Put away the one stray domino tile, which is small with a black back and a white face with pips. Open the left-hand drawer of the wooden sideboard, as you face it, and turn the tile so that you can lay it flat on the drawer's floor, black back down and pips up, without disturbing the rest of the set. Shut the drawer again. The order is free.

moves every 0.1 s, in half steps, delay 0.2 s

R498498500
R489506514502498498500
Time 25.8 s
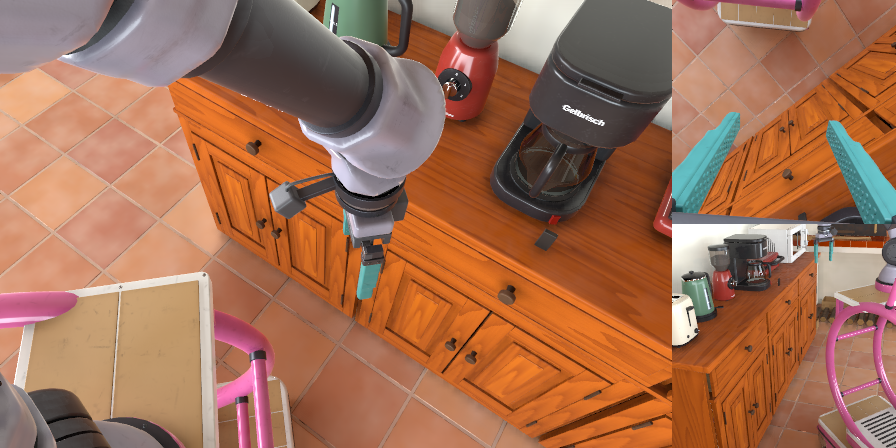C557 R509631322500600500482500598080e458501272

R476520535502492496497
R463532554504488492500
R455540568506486490495
R449544576506484490500
R446546580509484488500
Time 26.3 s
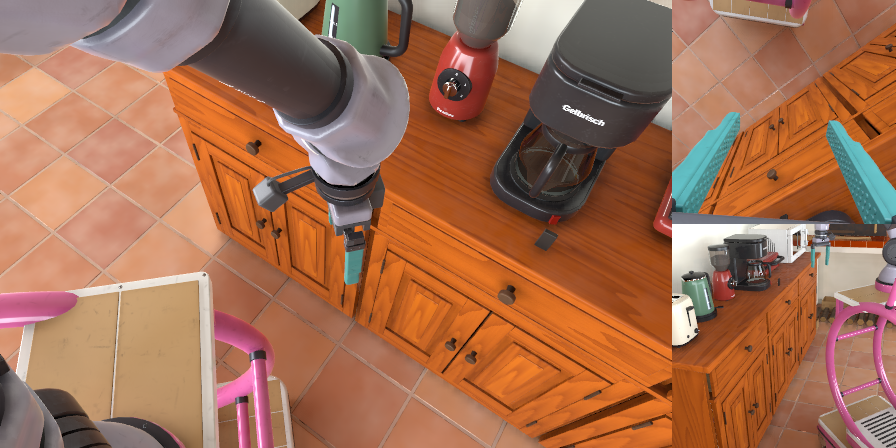C557 R504636330504600502476499597075e459502275

R446544578509484488500
R446544578508482490496
R448546578508482490500
R448546580509482488500
R448544580509482488500
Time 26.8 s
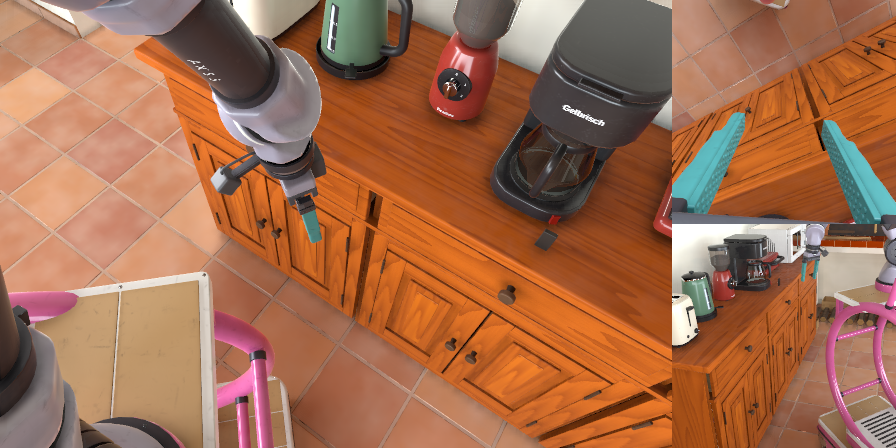C557 R491649352512599510461496592071e461507291

R446544578509484488496
R449544576509484488500
R448544578509482488500
R448544578508482490500
R446544578508482490496
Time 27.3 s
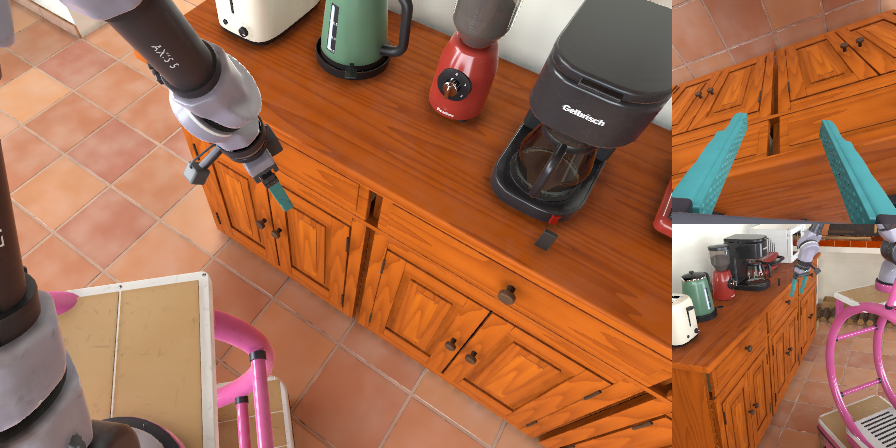C557 R477662373521596519446495584067e450516313

R448544578509482488500
R448544578509484488500
R446544578509484488500
R448542578509482488496
R446542578509482488500
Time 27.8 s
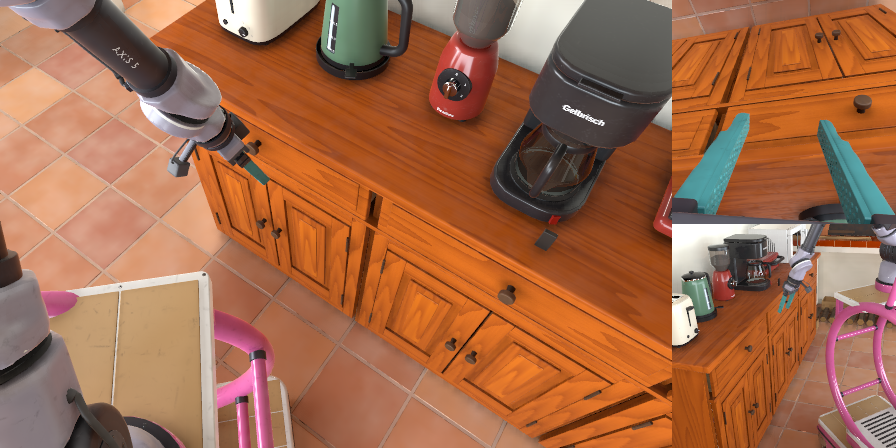C557 R464675395526592529433496574063e429530331

R448544578509484488500
R448546578508484490500
R457548576508484490496
R471552573506488492500
R487558569504490494500
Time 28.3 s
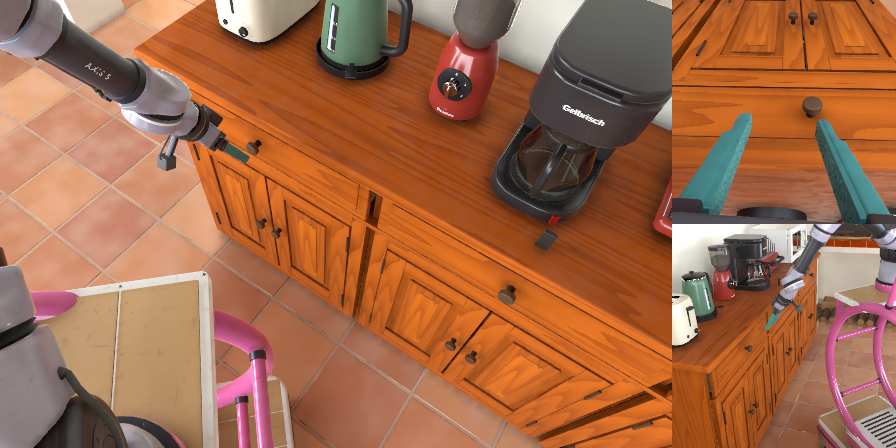C557 R450687417529587539422499562055e409549342

R507562562504494496500
R520564553502496498497
R528562547
R532560543502500500500
R524550535
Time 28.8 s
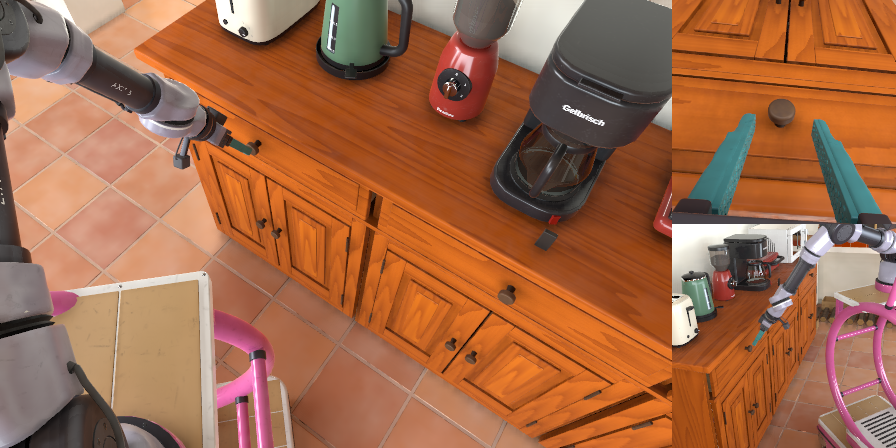C557 R451704434530585543418501557052e407570352

R519540525
R511524513
R504508502
hold
R498496498500500500460
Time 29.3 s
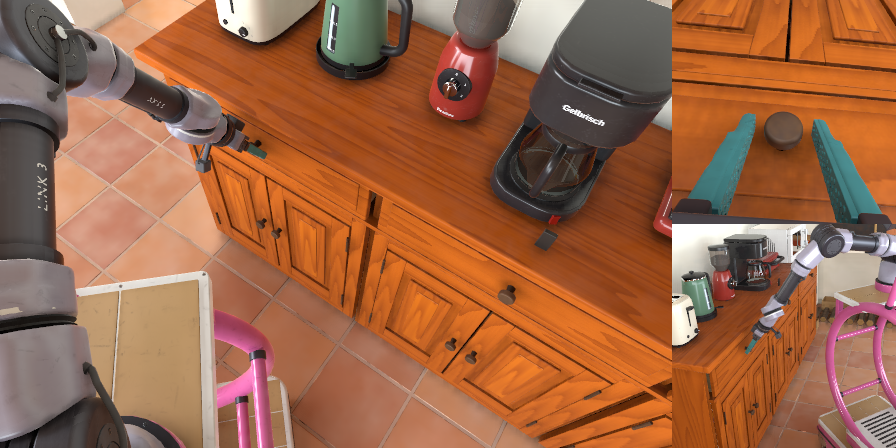C557 R456716441530585543418500557052e414584358

R500498498500500500460
R500498498500500500460
hold
hold
R498496500502500500467
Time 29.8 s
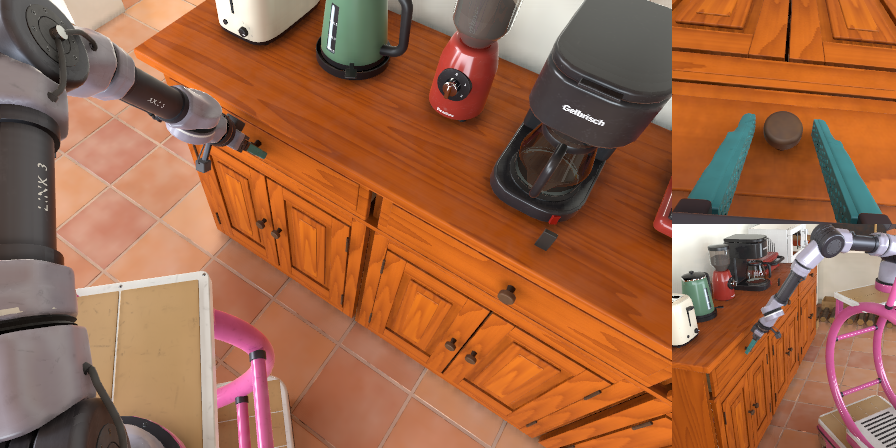C557 R456716441530585543418500557044e415584358

hold
hold
hold
hold
R485496481496500504500
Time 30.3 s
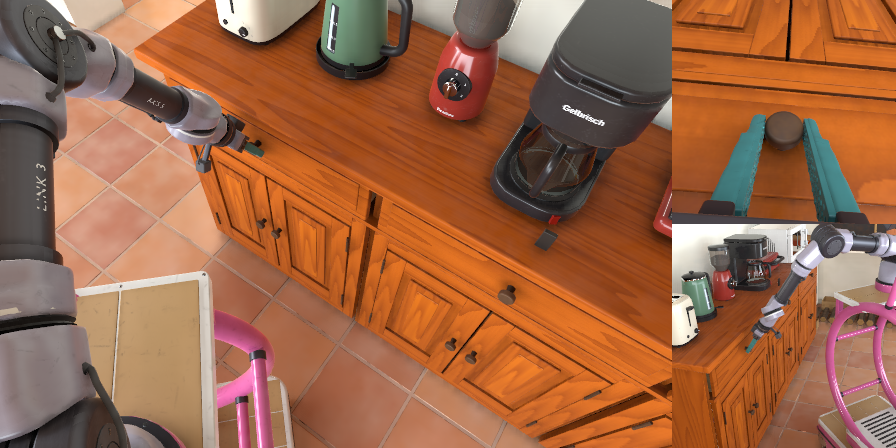C557 R456716441531585543418500557034e414585358

R472498461490500508500
R457498438485500511500
R447498424481500513500
R444500417479500515500
R444500417479500515500
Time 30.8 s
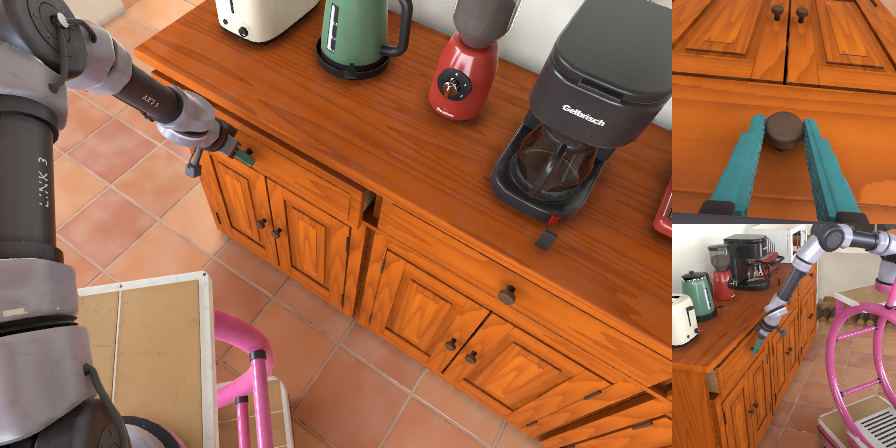C557 R450716432526589536418500557034e417579358

R444500417479500515500e548460496
R444500417477500515500
R444500419479500515500
R446500419479500515500
R451500432481500513500
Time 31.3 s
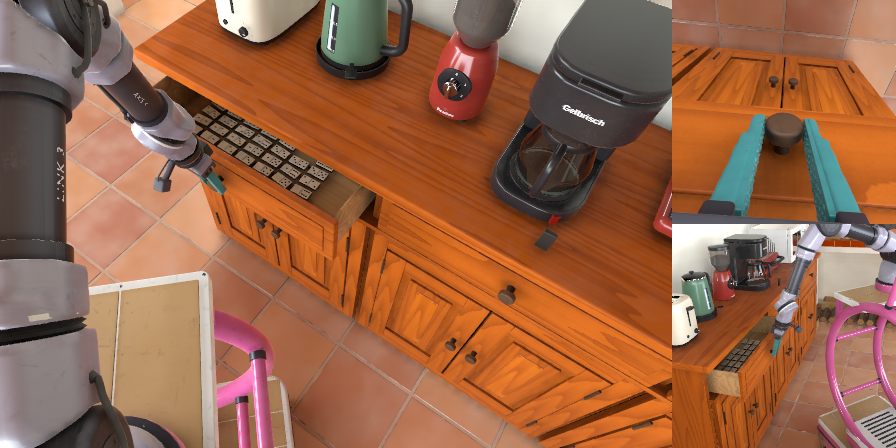C557 R435716411514597519418501557034e426567356

R464500448486500509518
R479500471
R490500490498500504500
hold
hold
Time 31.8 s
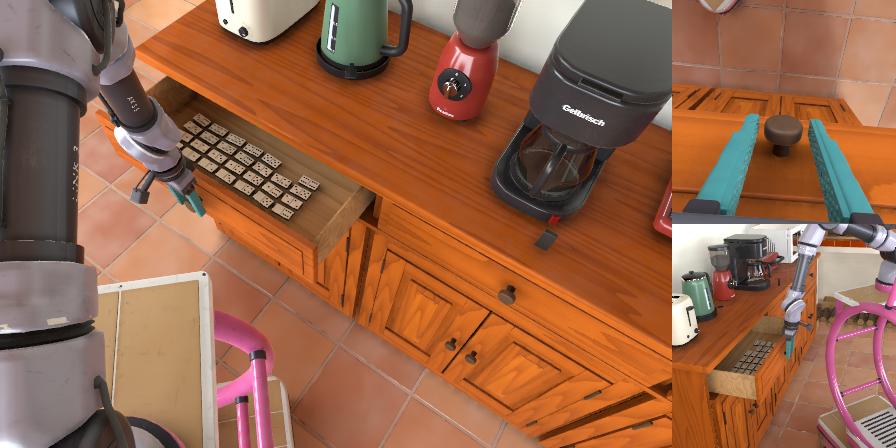C557 R426716398506600507418501557052e433564355

hold
hold
R500498498
R500496496
hold
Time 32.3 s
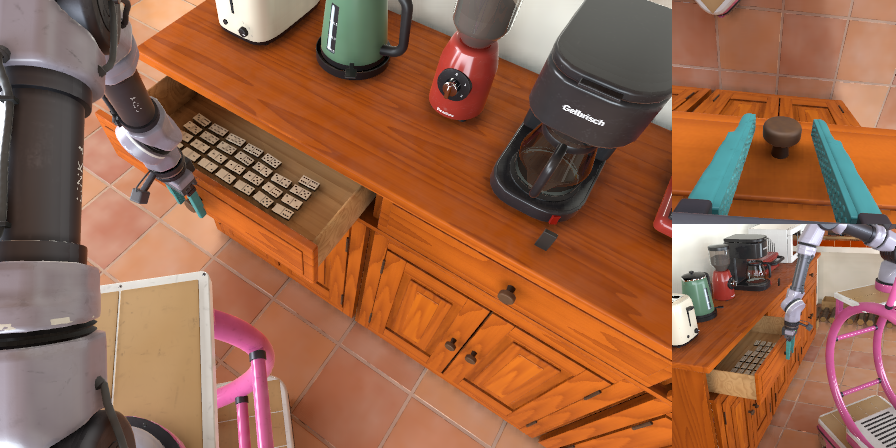C557 R426716398505600507418500557052e434564355

hold
hold
R496478492
R493456486
R499430478
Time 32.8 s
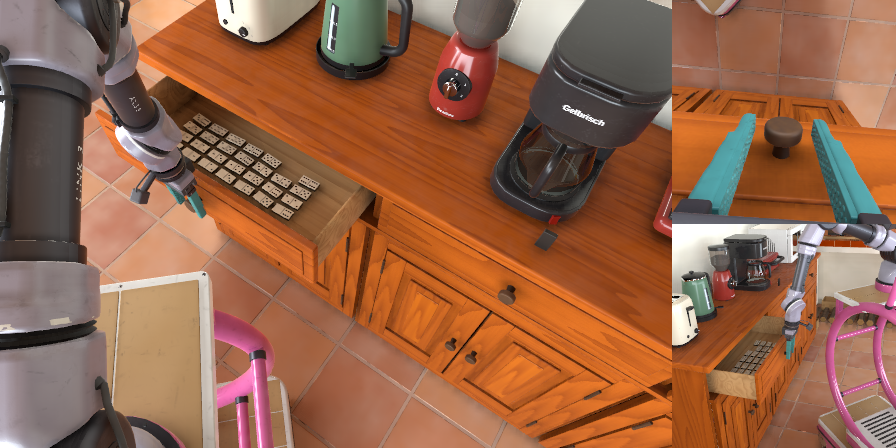C557 R426715398505600507418500557052e434564355

R511412468
R526404463
R538408462
R556418462
R572430463500502498500
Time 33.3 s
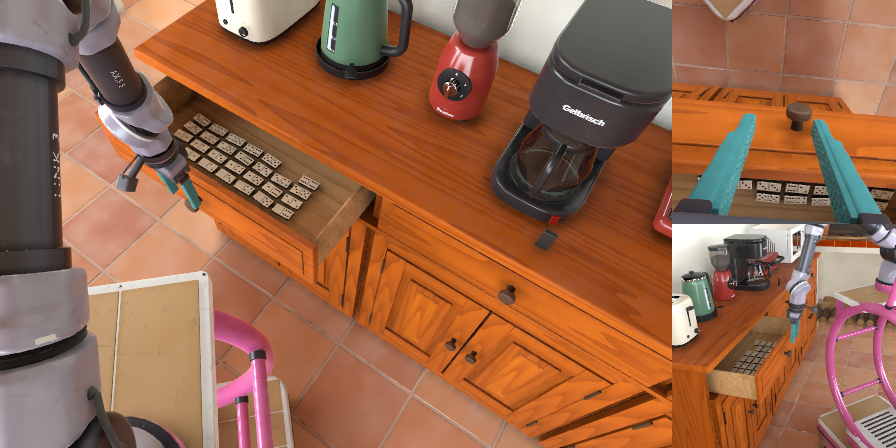C557 R429694391505600508418500557052e437546345

R588448468
R597466474500500498500
R605478479
R603482479502500498500
R605482479
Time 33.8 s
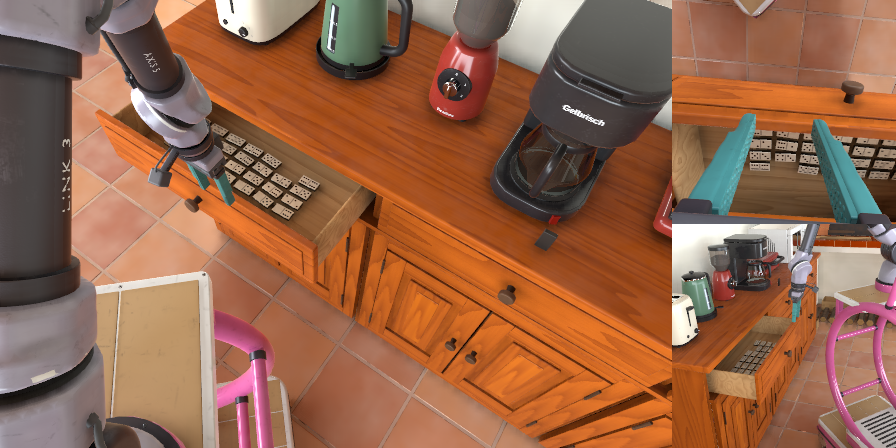C557 R451680382506599508418500557052e451531332

R605482479502500498500
R607482479
R603482479502502498500
R605482481502502498500e568494461
R603482481502500498500e570496459
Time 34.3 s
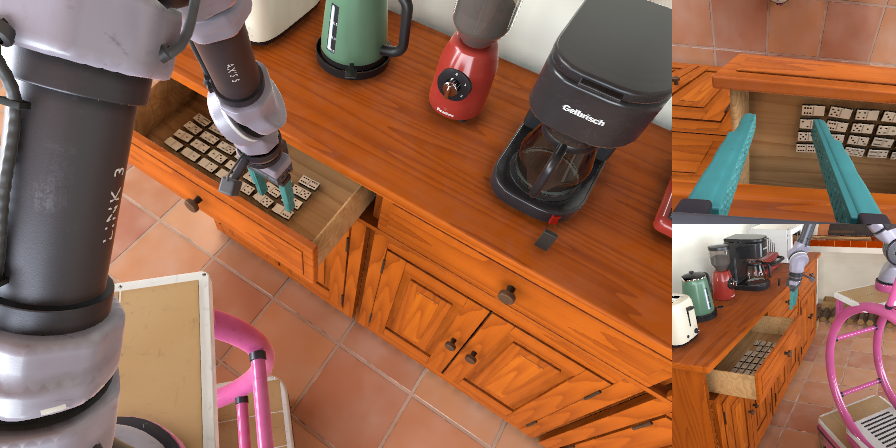C557 R480676376507599510418500557052e469528324

R605482479502500498500e566498457
R605482479502500498500e562500459
R605482481502500498500e560502457
R603482479502500498500e558506457
R605482479502502498500e558508457
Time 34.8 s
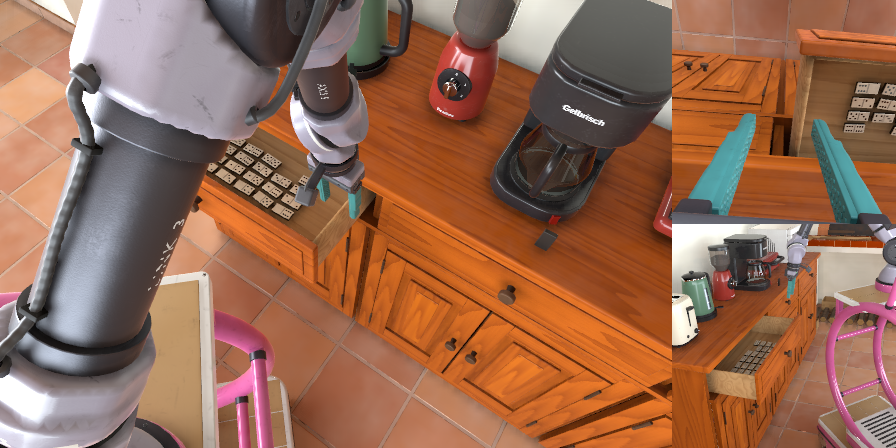C557 R508671370508599512418500558052e487527313

R605482481502502498500
R605482481502500498500
R605482479504500498500
R603482479
R603482479502500498500
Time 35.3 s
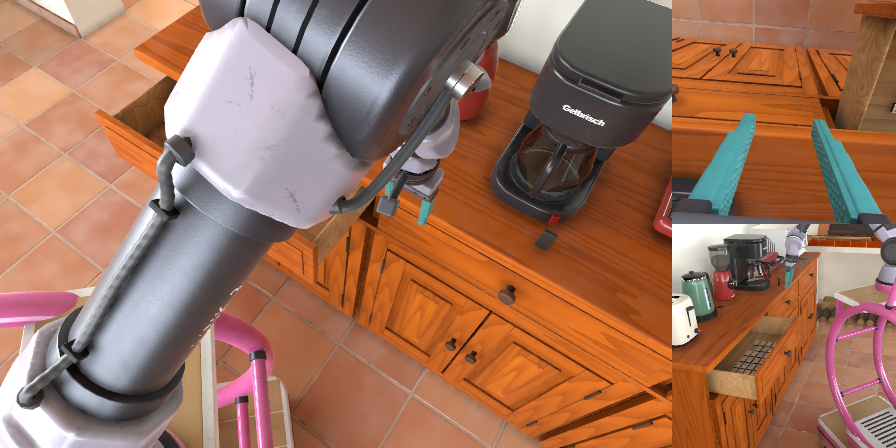C557 R537667364510599514419500558052e502529300

R603482481502500496500
R605482481
R605484481502502498500
R603488481502502498500
R603498487502500498500
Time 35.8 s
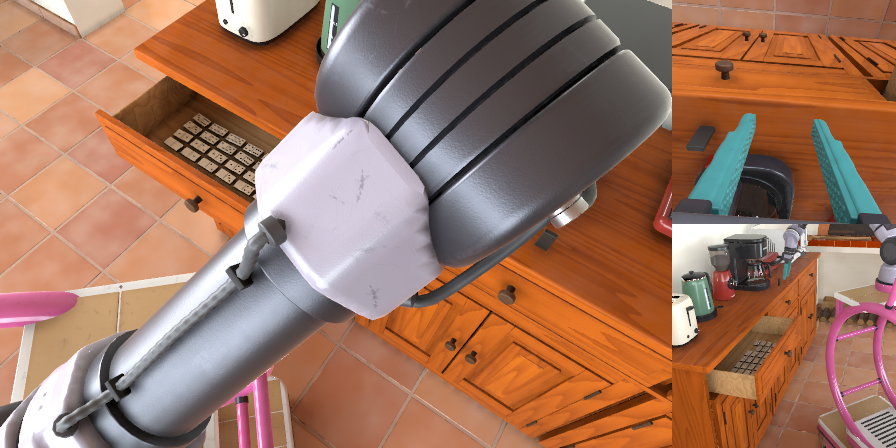C557 R566663358511598515419500558052e515535290

R597510490
R576516495
R552514498
R526508499
hold
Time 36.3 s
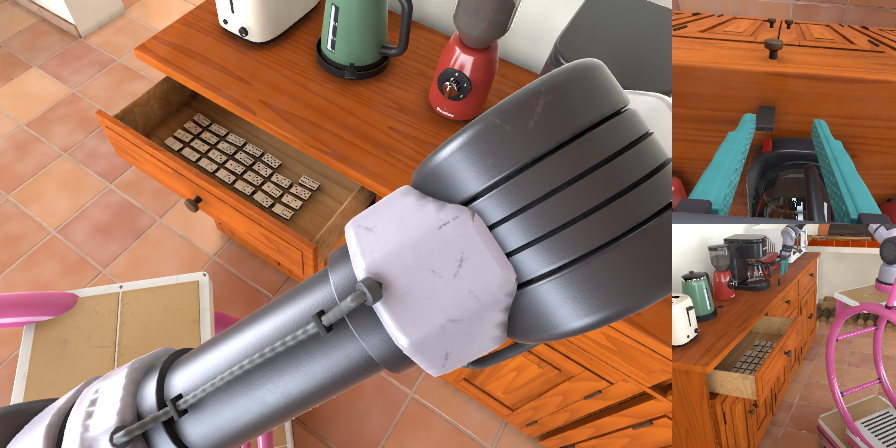C557 R590665355512598516419500559052e527547286

hold
R498496500
hold
hold
R496496502
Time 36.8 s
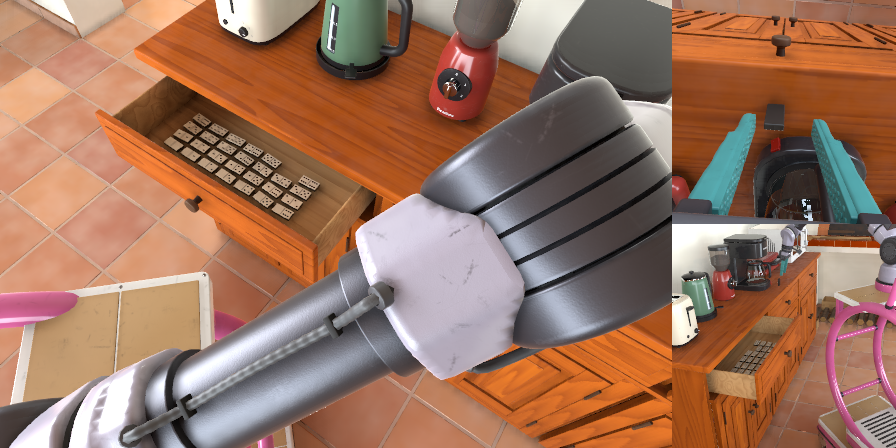C557 R592666355512598517419500559052e529549286

hold
R496496502
hold
hold
hold
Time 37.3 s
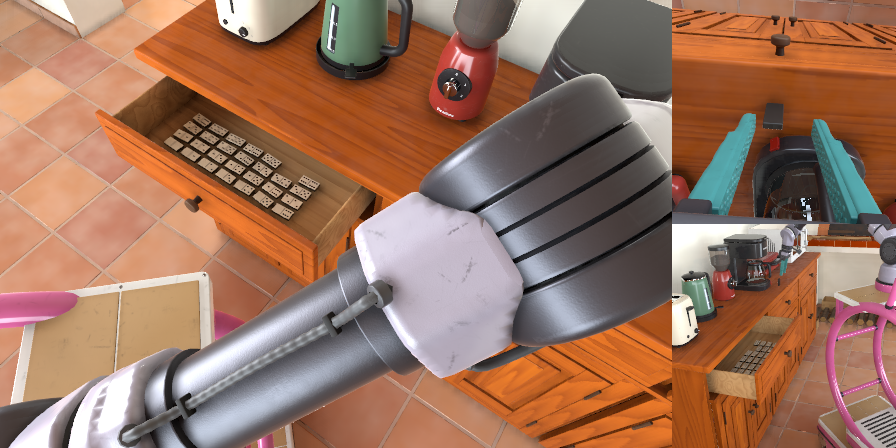C557 R592665355512598517419500559052e528549286

R516500511500498500500
R531506519500496500484
R527526519
R515540515e522542511
R508544510
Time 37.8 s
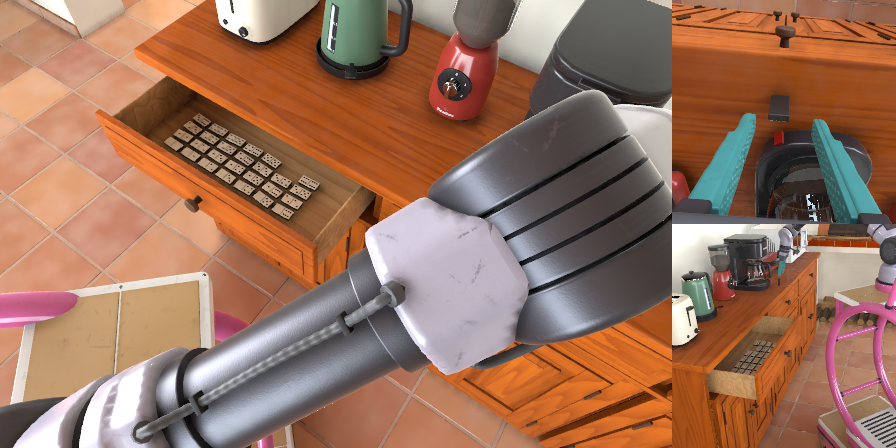C557 R597667358512598517418500557052e530553288

R504534506
R500516504
hold
hold
R498498500500500498487
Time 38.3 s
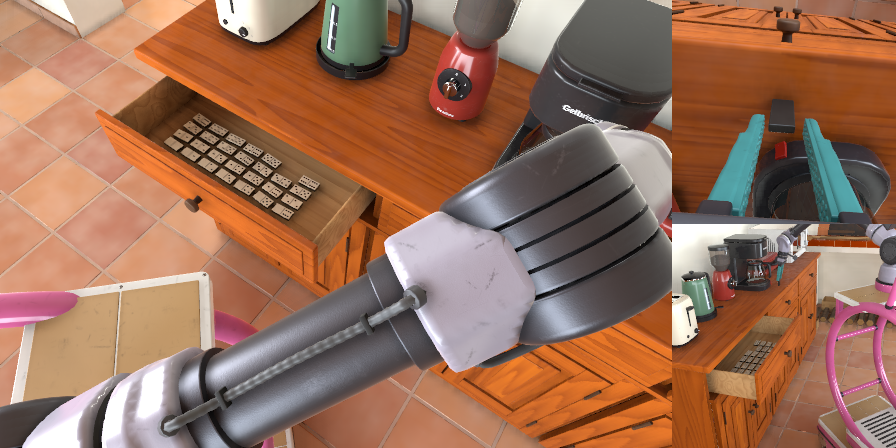C557 R598676360512598517418500557036e534561290

hold
R498498500500500500500
hold
hold
R496496496510500492500
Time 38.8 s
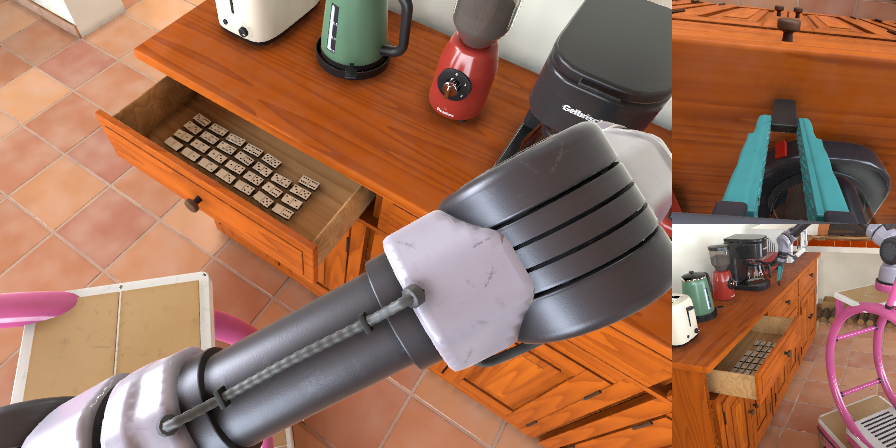C557 R598676360512598517418500557024e534561290

R494496492521500485500
R491496488525500485500
R489498487523500487500
R489500485514500491500
R487502483
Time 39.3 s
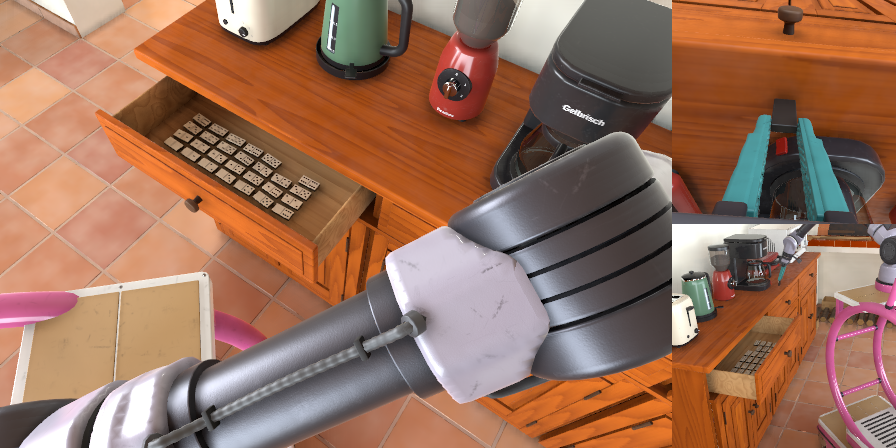C557 R597676358521593530418500557024e533556284

R485506481498500502500
R485510481492500506500
R487514483486500509500
R489516485481500511500
R489518485477500515500
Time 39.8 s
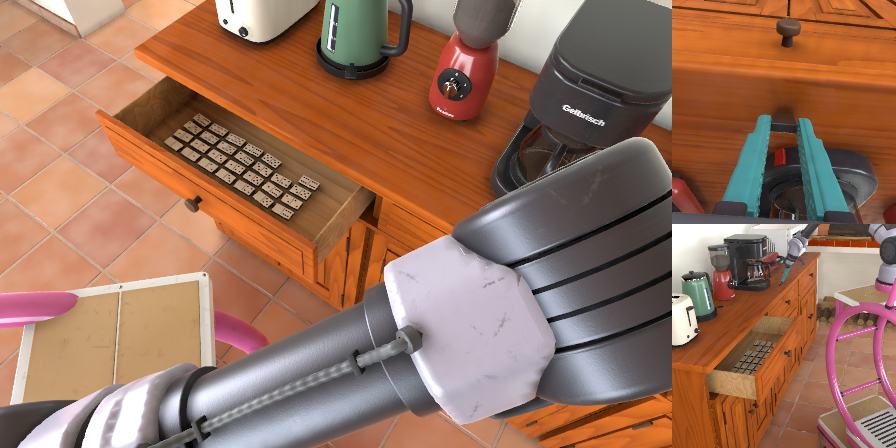C557 R594677354521593530418500557024e533553280

R489520487477500515500
R492520492477500515500
R494520494475500515500
R494514496479500513500
R494510498486500509500
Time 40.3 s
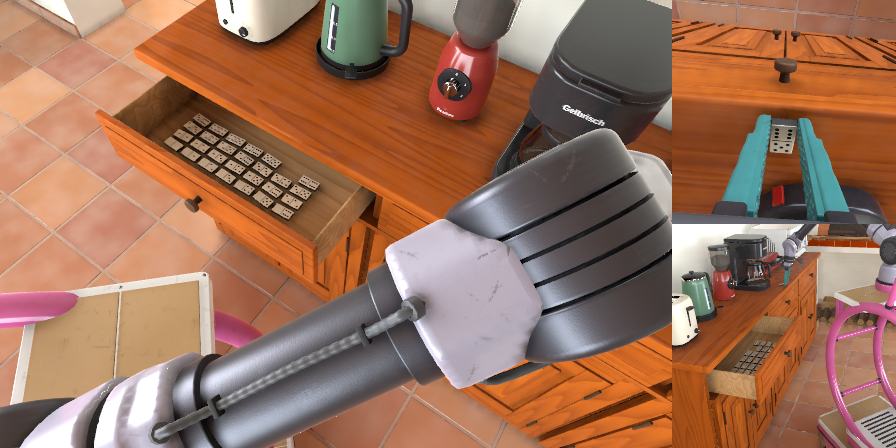C557 R592683350508599512418500557024e534559287

R496506498
hold
hold
R490480506500494500497
R477462513500486500500
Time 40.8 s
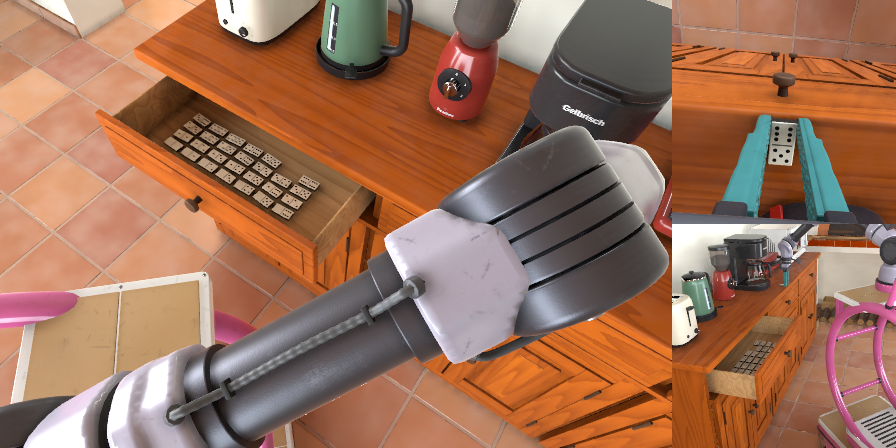C557 R591685350502600503418500557024e535564292

R457456528500476500500
R436466541500468500500
R424480551500464500500
R417492554500462500500
R417498554500462500500
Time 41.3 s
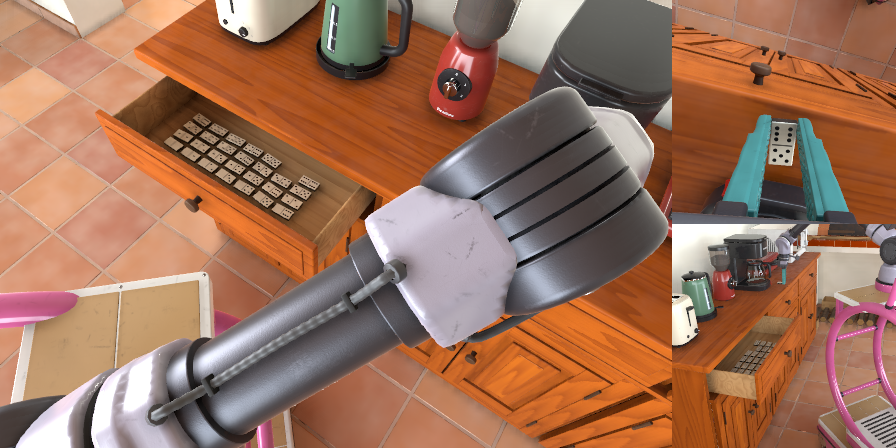C557 R581677357501600503408500540024e531558294

R417496554500462500497
R418496552500462500500
R418496552500462500500e483496525
R416498550500462500500
R414500548500462500500
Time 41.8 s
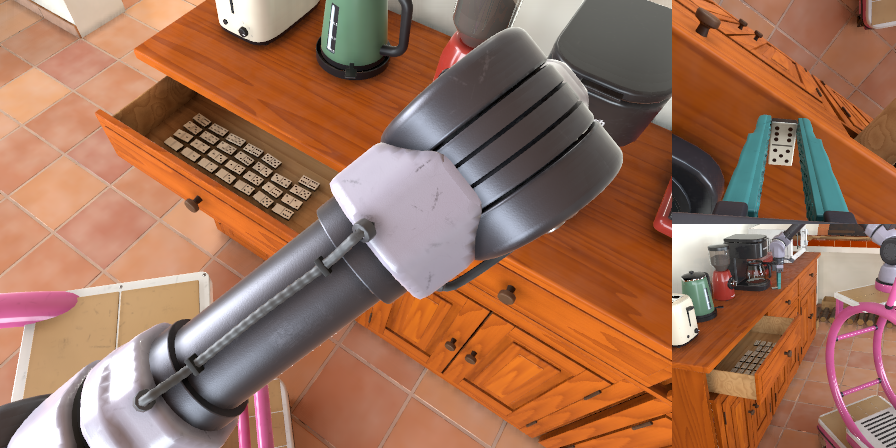C557 R560677372500600503400500505023e525554301

R410500544500460500500
R406500538500460500500
R400502532500462500500
R397504525500462500500
R393506519500462500500
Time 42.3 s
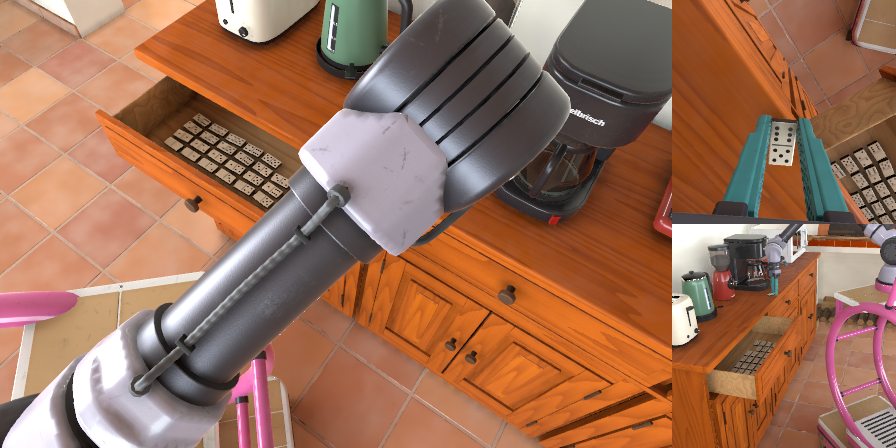C557 R536678385499600503405500469023e519553309

R391506513500464500500
R390510507500464500500
R392516501500464500500e475498525
R400534501500466500500
R414556502500468500500
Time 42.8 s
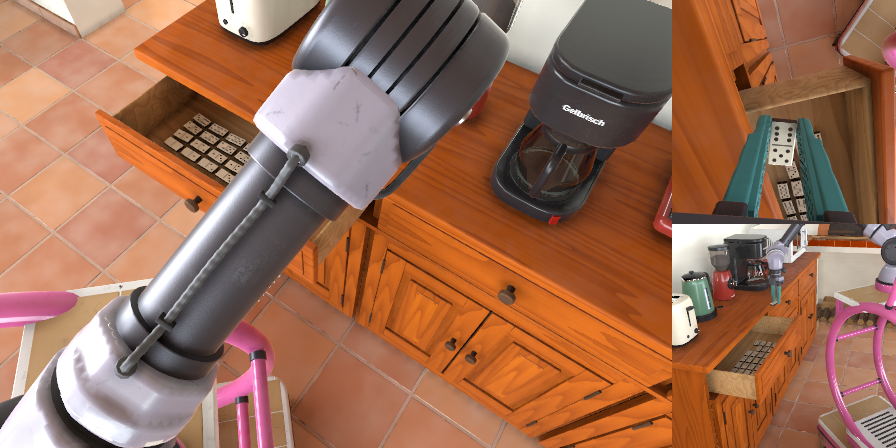C557 R507681389498600502421500438023e510550317

R442580503500474502500
R472596505500482502500
R492602506502488500500
R500598506502490500500
R502580502500492500500
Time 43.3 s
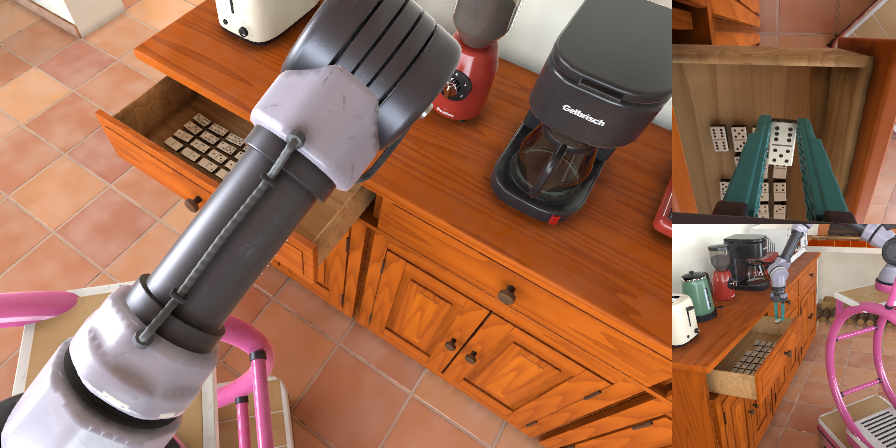C557 R491701391497600501438499421023e507560329

R502558502500494498500
R500528502
hold
R500498498
hold
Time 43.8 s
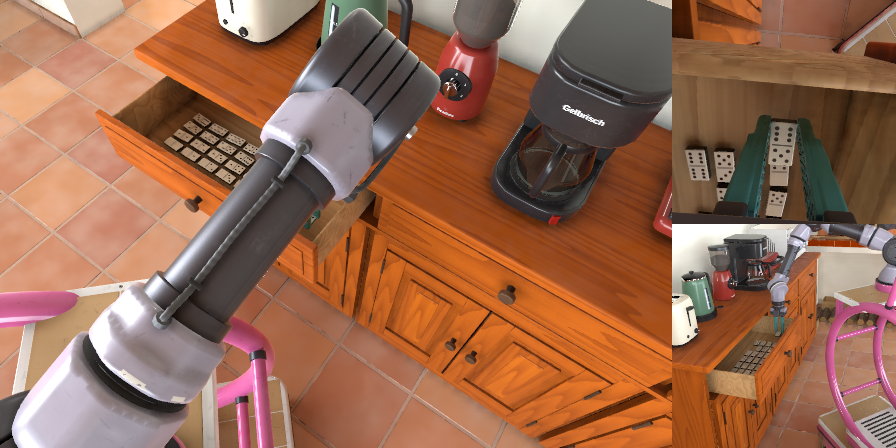C557 R492717392498600502443500418023e507574336

hold
hold
hold
R500498498
hold
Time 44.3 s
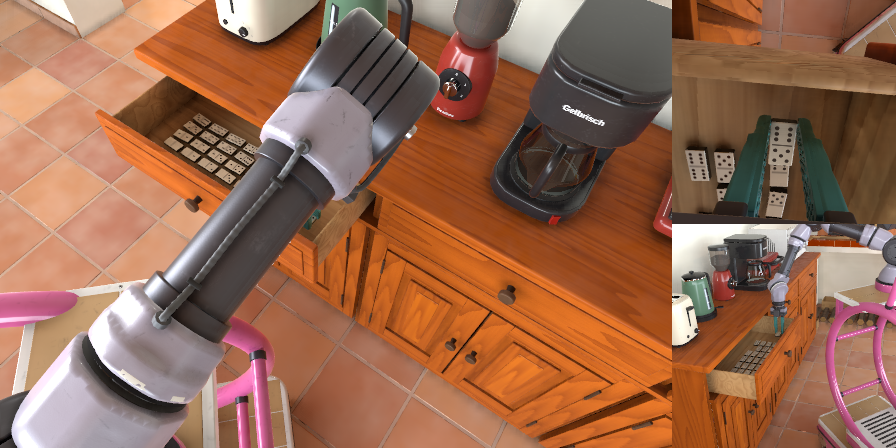C557 R492717392498600502443500418023e507574336

R500498498
hold
hold
R498508498
R498520498
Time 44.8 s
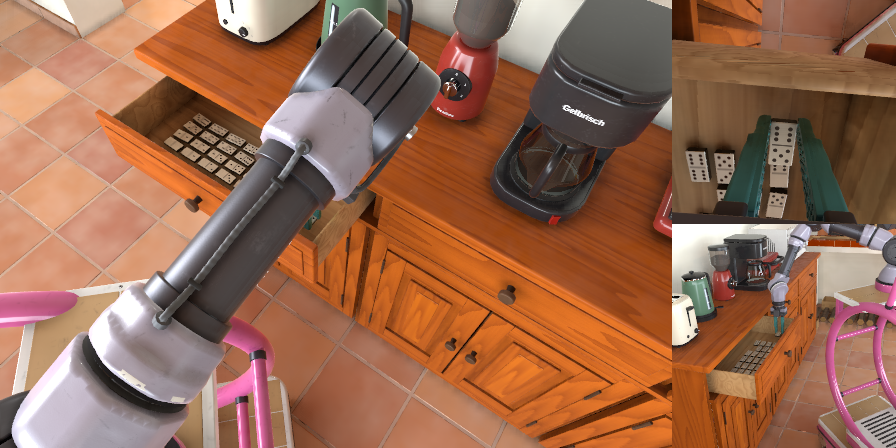C557 R492717392498600502443500418023e507574336

R498526500
R500526500
R500526500
R498524498500500500512
R498514500
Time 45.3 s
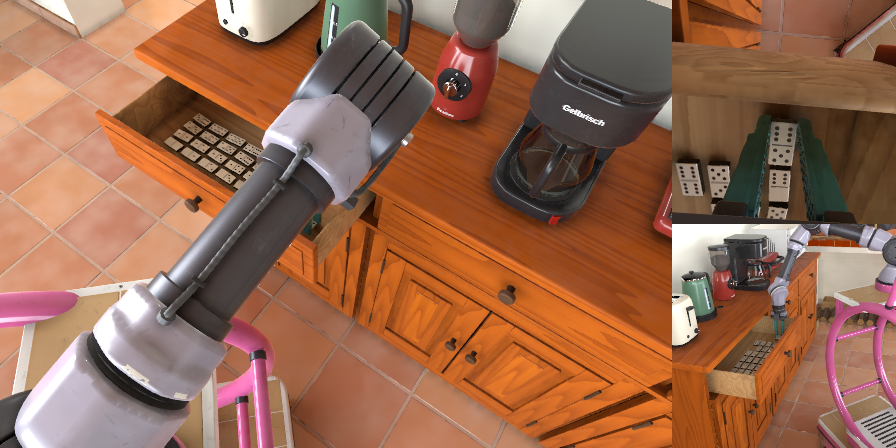C557 R492724392498600502443500418023e507578338

hold
hold
hold
hold
hold
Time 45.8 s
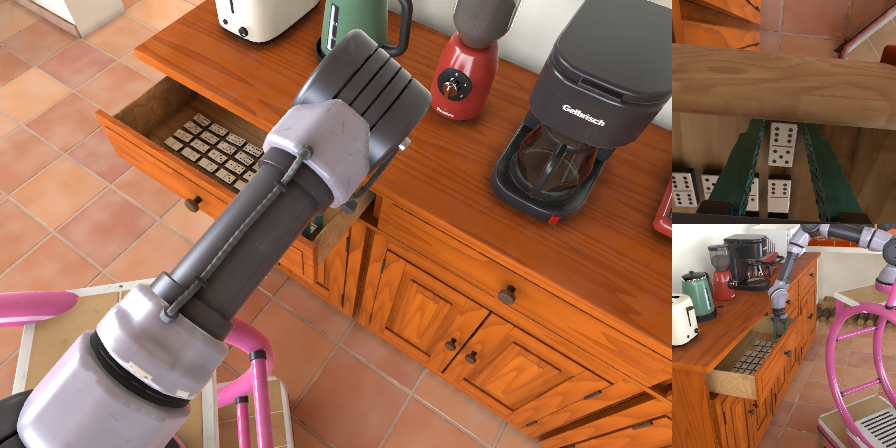C557 R492727392498600501443500418035e507581339

hold
R498476498
R496450498502502500500
R492422500502510500500
R484404499500518500500e495428472
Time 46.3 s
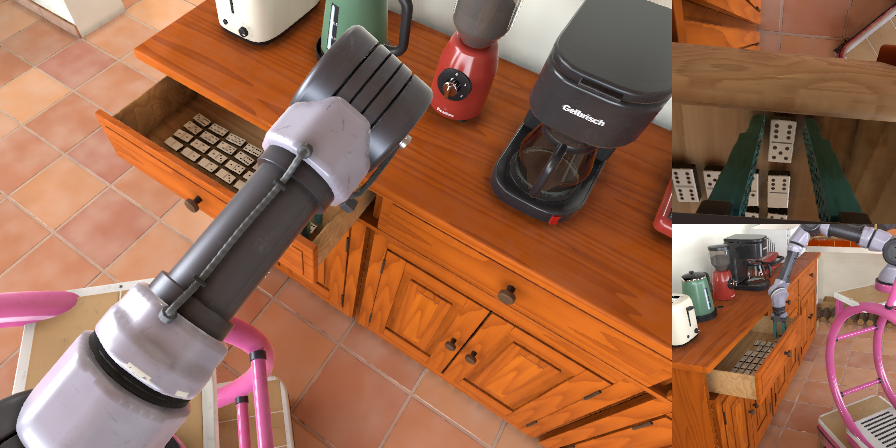C557 R492723392498600502443500418035e507580339

R478392499500522500500e489418467
R476392497500526502497
R464396498502530502500
R454404498502534500500
R436426495500536500500
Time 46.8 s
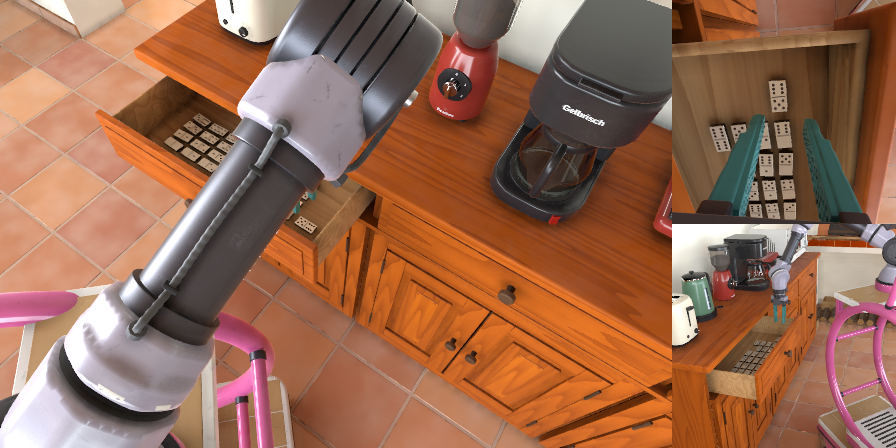C557 R487697392498600504428501431035e504560331

R422452492500538502490
R412476492502538500500
R408492492502538500494
R404498492502538500500
R404498490502540500494
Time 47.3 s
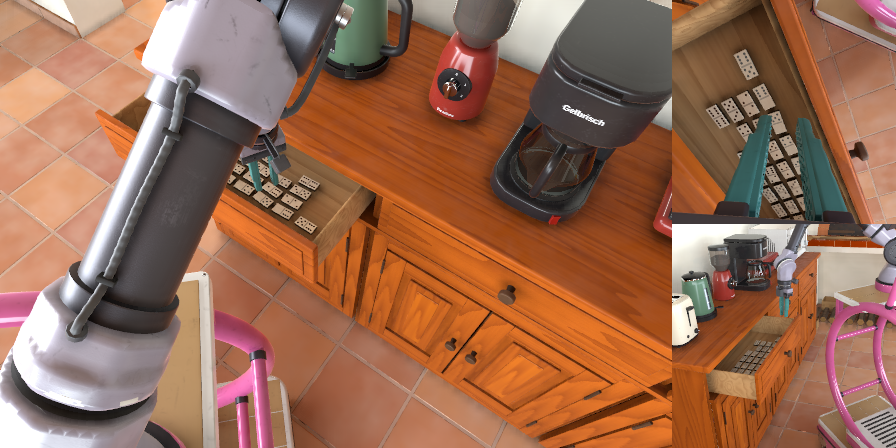C557 R468683391499600506409502459016e488543330

R402498490502540502500
R406498492502538502497
R408502492502538500500
R410508492502538500495
R424522497502540500500e423512521
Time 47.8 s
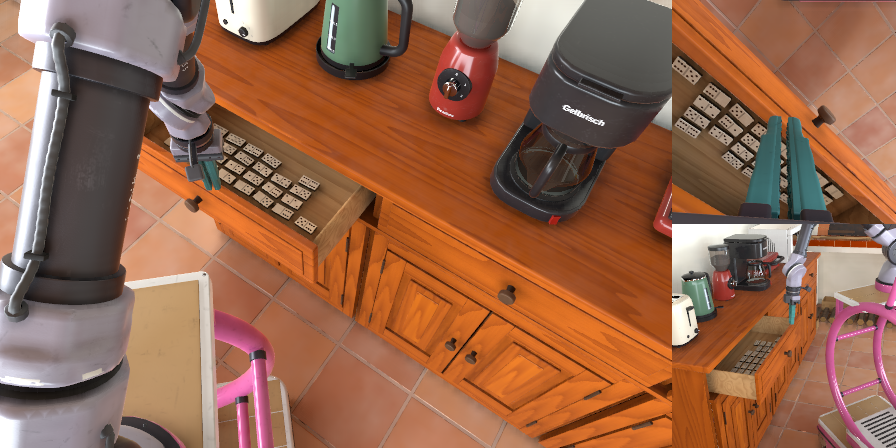C557 R442684389501600508400501495005e465538336

R440536501502540500500e431526527
R456554506502538500500e432538533
R468570509502538500500e432552537
R479580511502538500500e436562541
R483584511502538500500
